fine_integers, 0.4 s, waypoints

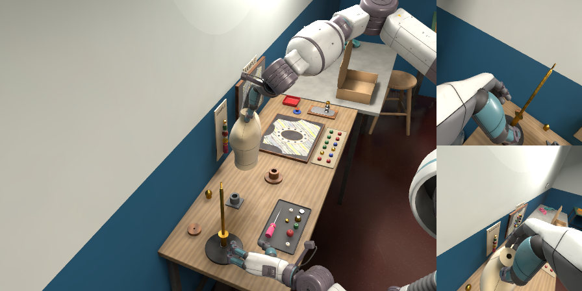R 723 -34 1196, 30 16 -94, 48 -88 0, 49, tips 22 23 153, 34 91 154, 9 94 154. L 521 284 931, 73 -54 -42, -64 -75 -15, 71, tips 21 -12 153, 30 -104 155, 6 -104 154. Base. Camera 127 926 1919, 48 -63 -61, -81 -59 -4
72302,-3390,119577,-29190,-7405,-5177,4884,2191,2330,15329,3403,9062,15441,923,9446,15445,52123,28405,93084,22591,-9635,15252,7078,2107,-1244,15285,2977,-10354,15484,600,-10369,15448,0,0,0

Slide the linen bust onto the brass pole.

68619,8242,128878,-28985,-7806,-5235,3419,2470,5042,14722,3256,7854,15182,883,7987,15046,52066,28414,93083,22595,-9619,15213,7056,2095,-1282,15284,2978,-10334,15437,604,-10347,15445,-8,10,-1
